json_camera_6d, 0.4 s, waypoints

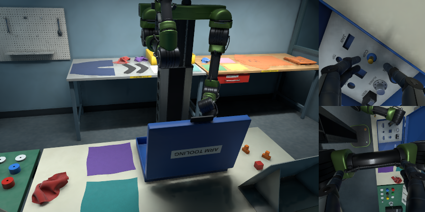R 0 -406 1265, -3 90 44, 21 44 -87, 126, tips 0 -75 146, 12 74 147, -12 74 147. L 283 219 1357, -8 86 51, 66 43 -62, 51, tips 0 35 146, 12 -33 147, -12 -33 147. Base. Camera 864, 3 -90 -44
{"right": {"position": [0.000, -0.406, 1.265], "rotation": [0.976, -0.067, 0.205, 0.214, 0.439, -0.873], "gripper": 0.126, "thumb": [0.000, -0.075, 0.146], "index": [0.012, 0.074, 0.147], "middle": [-0.012, 0.074, 0.147]}, "left": {"position": [0.283, 0.219, 1.357], "rotation": [0.749, -0.288, 0.597, 0.658, 0.429, -0.619], "gripper": 0.051, "thumb": [0.000, 0.035, 0.146], "index": [0.012, -0.033, 0.147], "middle": [-0.012, -0.033, 0.147]}, "base": [0.000, 0.000, 0.000]}

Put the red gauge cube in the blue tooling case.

{"right": {"position": [0.000, -0.406, 1.265], "rotation": [0.976, -0.066, 0.206, 0.214, 0.439, -0.873], "gripper": 0.126, "thumb": [0.000, -0.075, 0.146], "index": [0.012, 0.074, 0.147], "middle": [-0.012, 0.074, 0.147]}, "left": {"position": [0.334, 0.196, 1.324], "rotation": [0.596, -0.361, 0.717, 0.800, 0.348, -0.489], "gripper": 0.052, "thumb": [0.000, 0.035, 0.146], "index": [0.012, -0.034, 0.146], "middle": [-0.012, -0.034, 0.147]}, "base": [0.000, 0.000, 0.000]}
